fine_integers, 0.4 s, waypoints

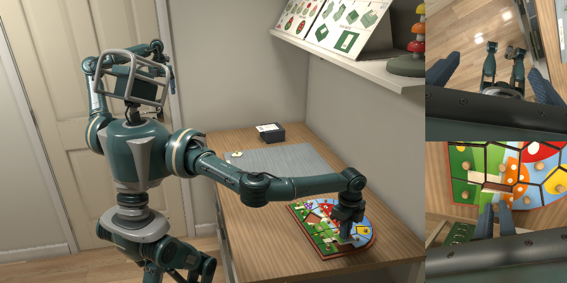R 134 -754 65, -1 0 -100, 90 -44 -1, 11. L 386 158 388, 0 0 -100, 0 -100 0, 110. Base. Camera -760 -851 834, 75 49 -44, 52 -85 -7
13405,-75371,6528,-26550,-16653,132,1078,38559,15792,38844,31408,17,5,11000,0,0,0

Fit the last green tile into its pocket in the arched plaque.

13486,-75375,5620,-26476,-16783,154,44,38543,15806,38867,31407,21,10,11000,13,9,0
